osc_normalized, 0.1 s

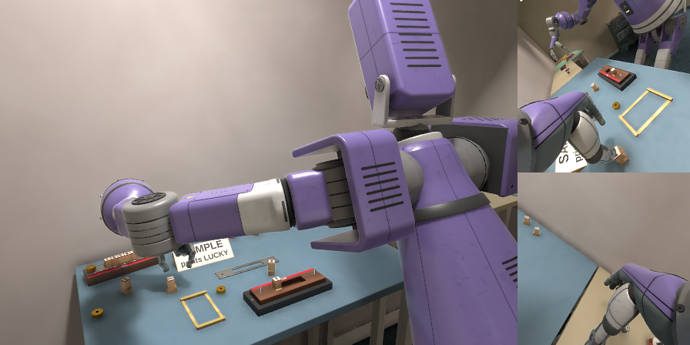R 450 -350 185, 0 0 -100, 100 0 0, 96, tips 15 -12 123, 21 106 124, 4 106 125, -13 107 122. L 480 361 79, -1 -1 -100, 20 98 -1, 27, tips 15 -18 124, 15 -75 125, 6 -43 74, -10 -40 66. Base. Camera -358 575 561, 85 -46 -27, -48 -88 -1

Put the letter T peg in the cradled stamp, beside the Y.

[0.000, 0.000, 0.000, 0.000, 0.000, 0.000, -1.00, 0.000, 0.000, 0.000, 0.000, 0.000, 0.000, 0.000, 0.000, 0.000, 0.000, 0.000, 0.000, 0.018, 0.028, -0.015, 0.001, -0.003, 0.041, 0.45, 0.000, 0.000, 0.000, 0.000, 0.000, 0.000, 0.000, 0.000, 0.000, 0.000, 0.000, 0.000, 0.000, 0.000, 0.000]
